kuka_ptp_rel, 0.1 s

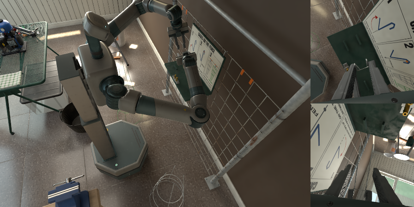R joints 80 40 -75 115 77 -36 -4, 636 37 1155, 35 84 -40, -93 27 -24, 55. L joints 110 23 -84 100 93 -96 -35, 625 55 1208, 31 -1 -95, 88 -37 29, 34. Torso joints 733. Base. Camera 17 -855 1959, 25 55 -80, 92 -40 1

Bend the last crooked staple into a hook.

R: PTP_REL {A1 0.14, A2 1.42, A3 0.32, A4 0.80, A5 1.39, A6 -0.03, A7 -0.95}
L: PTP_REL {A1 0.07, A2 -0.07, A3 -0.06, A4 0.00, A5 0.09, A6 -0.16, A7 0.53}
L: GRIP(23.8)
